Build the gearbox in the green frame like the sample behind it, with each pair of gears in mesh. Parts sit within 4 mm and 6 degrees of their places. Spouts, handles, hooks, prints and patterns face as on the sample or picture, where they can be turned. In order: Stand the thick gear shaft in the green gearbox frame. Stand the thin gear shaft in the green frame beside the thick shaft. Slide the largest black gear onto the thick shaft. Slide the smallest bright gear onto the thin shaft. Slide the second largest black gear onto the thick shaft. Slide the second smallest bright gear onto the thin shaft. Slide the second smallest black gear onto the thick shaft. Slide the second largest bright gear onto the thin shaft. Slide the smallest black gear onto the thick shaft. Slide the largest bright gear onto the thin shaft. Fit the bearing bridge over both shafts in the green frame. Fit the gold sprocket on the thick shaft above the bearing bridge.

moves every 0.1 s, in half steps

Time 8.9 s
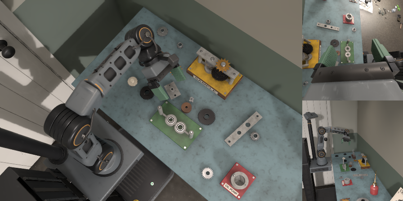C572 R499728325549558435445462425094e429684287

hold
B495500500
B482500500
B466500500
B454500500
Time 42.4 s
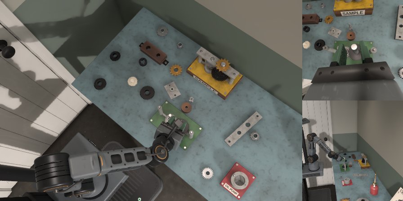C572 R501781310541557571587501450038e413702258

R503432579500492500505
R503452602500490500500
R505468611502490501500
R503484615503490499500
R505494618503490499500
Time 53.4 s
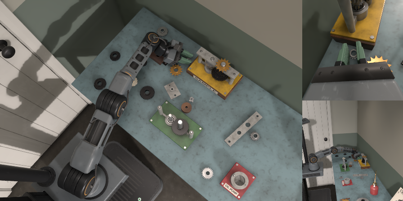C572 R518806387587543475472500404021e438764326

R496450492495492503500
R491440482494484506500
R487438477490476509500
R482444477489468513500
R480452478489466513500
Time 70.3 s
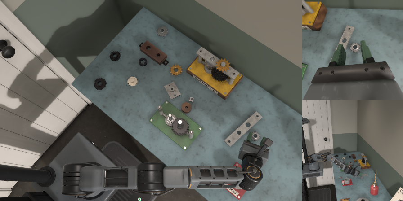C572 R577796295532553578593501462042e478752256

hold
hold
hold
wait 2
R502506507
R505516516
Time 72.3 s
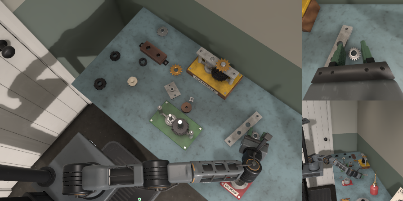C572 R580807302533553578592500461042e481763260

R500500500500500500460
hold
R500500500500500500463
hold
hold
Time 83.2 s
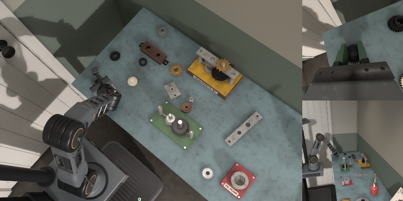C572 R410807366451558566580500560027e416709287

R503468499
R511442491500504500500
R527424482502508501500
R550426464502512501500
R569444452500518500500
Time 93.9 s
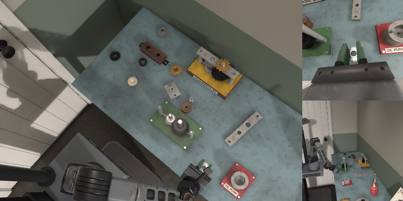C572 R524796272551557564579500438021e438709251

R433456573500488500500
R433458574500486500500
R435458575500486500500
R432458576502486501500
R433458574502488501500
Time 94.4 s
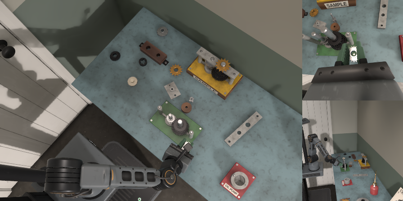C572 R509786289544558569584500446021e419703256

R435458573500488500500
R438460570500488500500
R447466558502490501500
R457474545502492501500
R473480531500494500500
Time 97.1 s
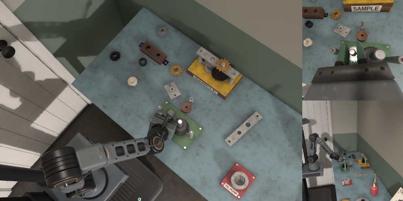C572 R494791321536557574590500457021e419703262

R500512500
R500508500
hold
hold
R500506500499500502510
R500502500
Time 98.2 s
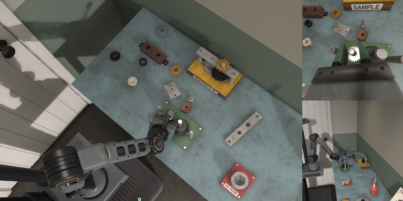C572 R494791321535557574590501457031e420703262

R497468495
R494448492
R488436498501498498500
R469444523501490498500
R451460553500480500517
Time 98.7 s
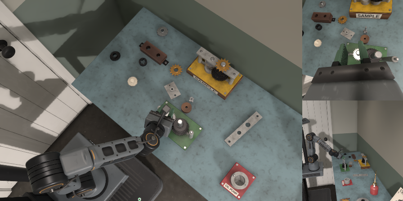C572 R490779322534557575591500459031e410702258

R437482574499474502500
R431494585500472500500
R428504590500472500500
R426508593500470500500
R427514591500470500500
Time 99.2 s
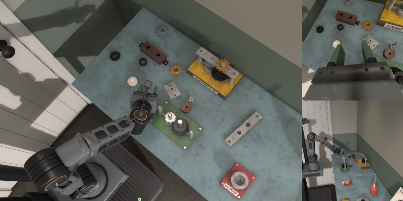C572 R471778346512558581599500485048e410702260

R428518590502470501500
R426522587502470501500
R428526588500470500500
R429530586500472500500
R429532586500472500500
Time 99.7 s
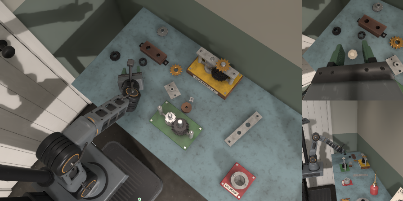C572 R452784368491558581599500511048e416704272

R429536586500472500500
R431538585500472500500
R435540580502474501500
R439540574502474501500
R450534559500480500500
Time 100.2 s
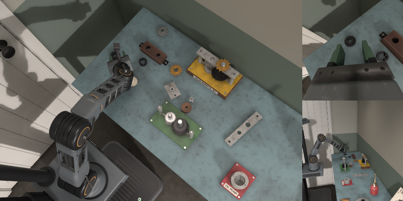C572 R435794389472558577594500535048e421711290

R462526544500484500500
R477514526
R489510515502496501500
hold
R499502502499498502500
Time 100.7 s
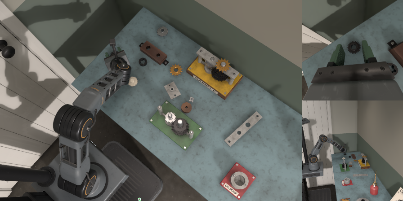C572 R430797394467557575592500540048e421715296

hold
R502500501500500500500
R500500500
hold
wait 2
R498506506
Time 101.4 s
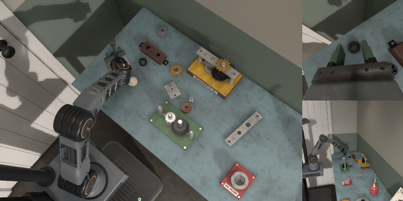C572 R430797394467557575591500540048e421715296

R494516513
R488528523
R484536528500498500500
R486536523
R491530514500500500486
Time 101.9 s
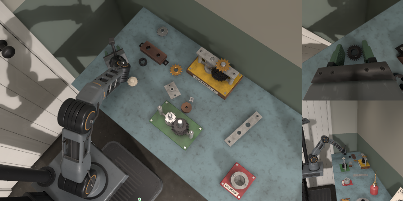C572 R427805400466557575591500541048e422719303

R497520508
R499512502
R500504500
hold
hold
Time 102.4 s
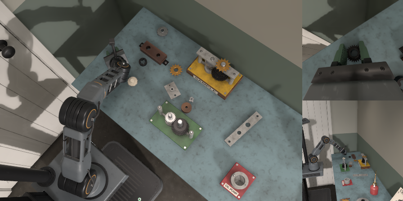C572 R427807401466557575591500541034e422721305

R500500500500500500466
hold
hold
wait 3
R500486500
R503472497
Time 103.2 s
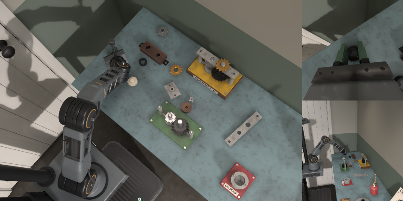C572 R427806401466557575591500541028e422720304

R511460485500502500500
R523456470500504500500
R541454448500508500500
R553456429500512500500
R561460419500514500500
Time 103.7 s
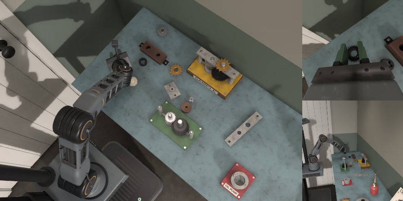C572 R435795390471557577593500536028e421713293

R564462416500516500500
R564464416500516500500
R567464415500514500500
R565464412500514500500
R565464414498516499500
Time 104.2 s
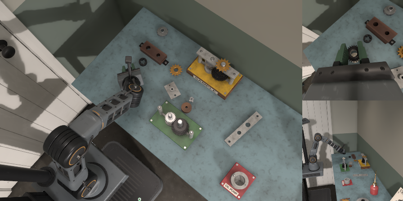C572 R452785368482557580597500522028e419705275

R565464414498516499500
R567466415500514500500
R567466413500514500500
R567468413500516500500
R565472412500516500500
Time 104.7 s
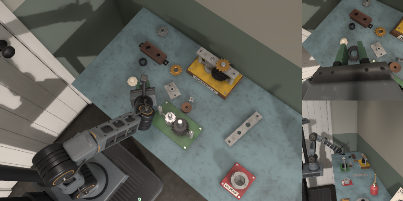C572 R467777348491557582599500510028e414702263

R568476411500516500500
R568480411498516499500
R569482409498516499500
R569484409500516500500
R570486410500516500500
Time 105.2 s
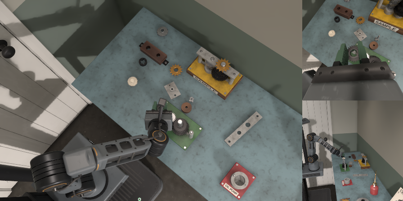C572 R486771322505557582600500494028e412702259

R567492413500514500500
R563494420500514500500
R552496433500512500500
R538498450498510499500
R523500468
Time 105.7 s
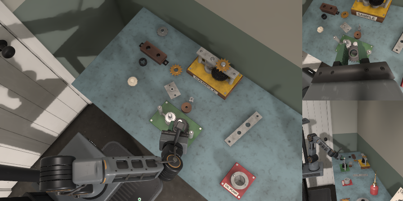C572 R500769303514557581599500483028e418703257

R514500484500504500500
R506500494
hold
hold
hold
hold
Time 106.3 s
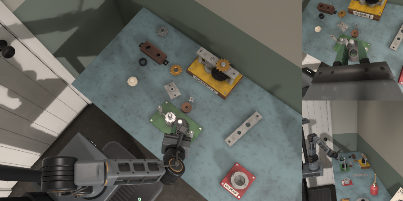C572 R502769301515557580598500481028e418703257

R502500513
R503500528
R503502547
R502506558
R499516546502500501500
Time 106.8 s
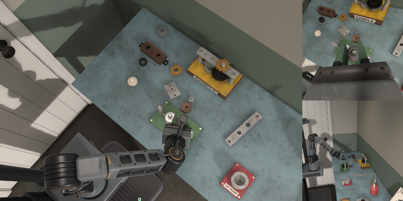C572 R502770311515558580598500482028e420703259

R499522527
R501524509
R501526503
R501532498
R499536497
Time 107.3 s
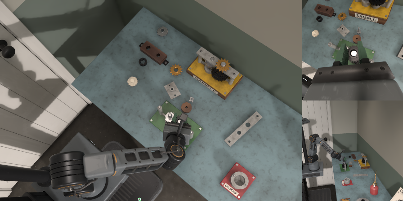C572 R502777313515557581598500481028e424704260

R499540497
R500540500
R500534500
R500528500
R501520498
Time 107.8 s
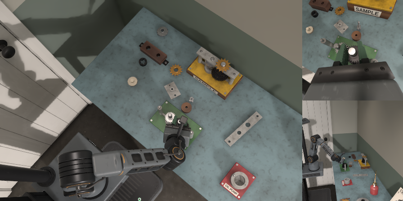C572 R502786313515557581598500481027e429706261

R501512498
hold
R500508500498500499500
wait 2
R500504500498500499510
R500500500
hold
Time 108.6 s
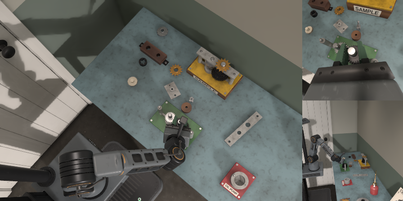C572 R502787313516557581598500481027e430706261

hold
hold
R500496500
R499484497
R498470493
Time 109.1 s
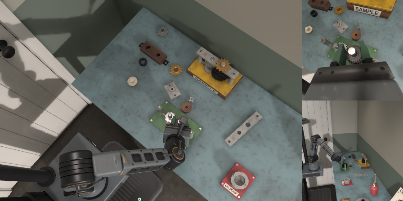C572 R502786313516557581598500481037e429705261

R497448491
R497434497
R492436525500498500500
R489450558
R486468586500496500500
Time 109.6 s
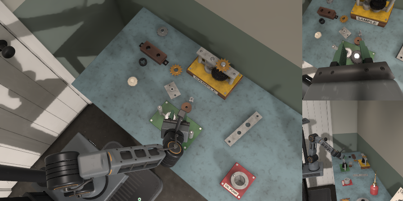C572 R501772317515557581598500482037e421703260

R483478602502496501505
R482488610502496501500
R484492611502496501500
R483498613500496500500
R482502610500496500500
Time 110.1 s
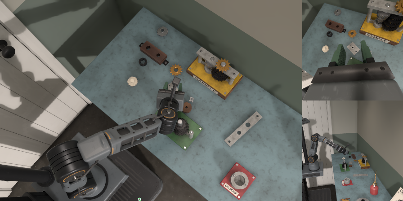C572 R497768342512557581599500485042e423705267

R481508612
R485514609502496501500
R484522609
R484526609501496498500
R483532608
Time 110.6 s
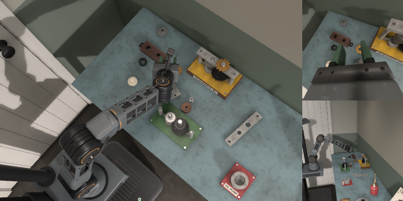C572 R492772374509558581599500489042e431710280

R484538604502496501500
R485544602
R485548601500498500500
R486552599500498500500
R486554597500496500500
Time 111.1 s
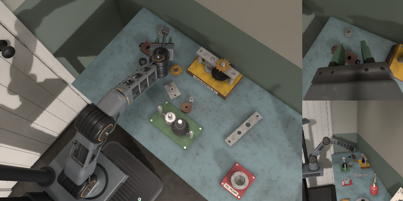C572 R488784400507558581600500492042e437722298

R488554593
R488550587502498501500
R489542570502498501500
R493532552
R495520532501498498500
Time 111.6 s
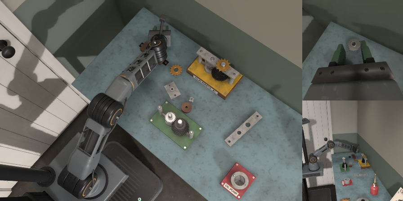C572 R485794420505558582600501494042e440738313

R498512518
hold
hold
hold
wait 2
R502508507
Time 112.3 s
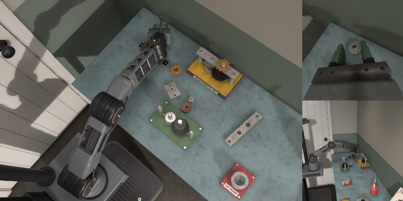C572 R485797423504557582600500495042e440741314

R501518515500498500500
R502530526500496500500
R502538532500496500500
R504538527
R503532516500498500486
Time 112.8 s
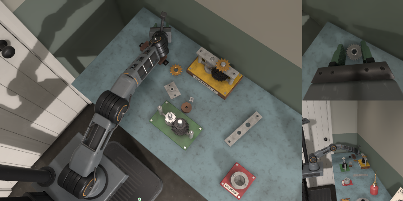C572 R486804429502558582600500497042e442751319

R502518507
R499512504
hold
R500502500
hold
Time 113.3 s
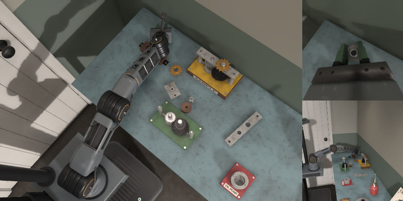C572 R486807430502558582600500498028e442754320

R500500500500500500471
hold
hold
hold
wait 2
R500486500
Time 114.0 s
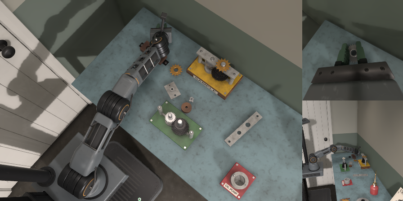C572 R486807430502558582600500498021e442754320

R501470496
R502456482500502500500
R502450463500504500500
R504444438500506500500
R505444417500506500500
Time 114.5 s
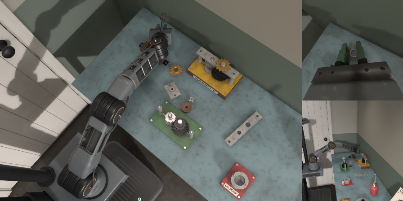C572 R486795421505557582600500494021e441741314

R504446406500508500500
R503448402500508500500
R504450400498508499500
R505452398497508501500
R505454398499508502500
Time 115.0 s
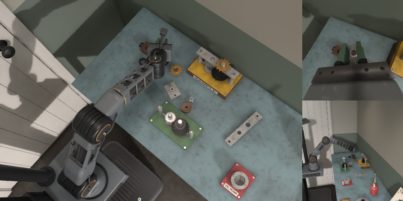C572 R487781395511557581599500487021e435719296

R505458398500508500500
R505464396498508499500
R504470394498508499500
R505474390500508500500
R505480390500508500500
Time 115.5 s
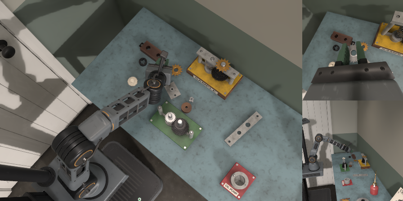C572 R488773367517557580598500479021e425707277

R505486390498510499500
R505490390497510501500
R506494388499510502500
R506500388500508500500
R506506388498508499500
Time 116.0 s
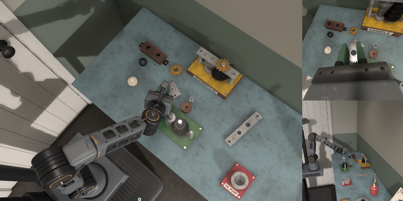C572 R489771338524557579596500471021e414702262

R505510390498508499500
R507512393500510500500
R506512401500508500500
R505508417497506501500
R504506438497506501500
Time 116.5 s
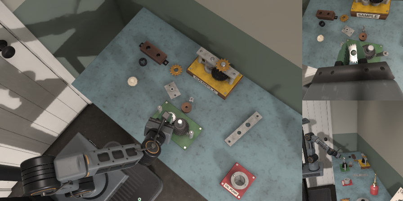C572 R490773313529557577593500464021e405701256

R503504461
R503504480500502500500
R501502492
hold
hold
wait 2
